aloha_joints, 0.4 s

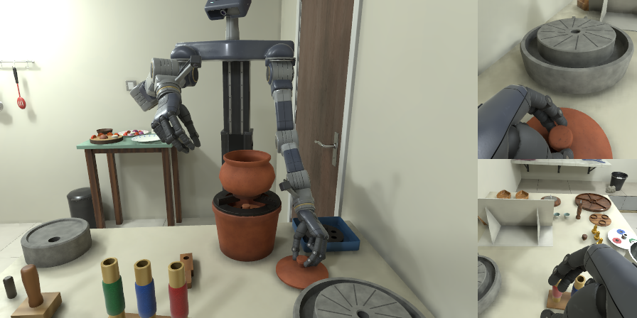R joints 8 78 -58 46 54 -55 53, 747 -1 1164, 10 53 -84, 98 -17 1, 30, tips 15 24 124, 24 69 126, 6 69 125, -10 40 66, -21 39 59. L joints 13 31 -10 43 -9 -27 66, 680 277 826, 42 -35 -84, -64 -76 0, 24, tips 15 -27 124, 24 -67 125, 6 -64 125, -10 -40 59, -21 -39 54. Torso joints 704. Base. Camera 1388 185 1315, -95 -11 -28, -12 99 -1
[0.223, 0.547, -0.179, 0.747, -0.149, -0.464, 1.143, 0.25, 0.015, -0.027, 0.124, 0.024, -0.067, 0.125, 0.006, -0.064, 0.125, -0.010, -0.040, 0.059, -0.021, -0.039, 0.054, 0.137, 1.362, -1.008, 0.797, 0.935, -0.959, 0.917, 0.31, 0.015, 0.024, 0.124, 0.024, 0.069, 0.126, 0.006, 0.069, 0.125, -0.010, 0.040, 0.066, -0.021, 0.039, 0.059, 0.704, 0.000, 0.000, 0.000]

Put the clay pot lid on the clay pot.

[0.227, 0.545, -0.180, 0.756, -0.142, -0.469, 1.136, 0.09, 0.016, -0.035, 0.122, 0.023, -0.062, 0.124, 0.006, -0.062, 0.124, -0.011, -0.042, 0.057, -0.021, -0.040, 0.052, 0.138, 1.362, -1.008, 0.800, 0.934, -0.960, 0.919, 0.32, 0.015, 0.024, 0.124, 0.024, 0.070, 0.126, 0.006, 0.070, 0.125, -0.010, 0.040, 0.066, -0.021, 0.039, 0.060, 0.704, 0.000, 0.000, 0.000]
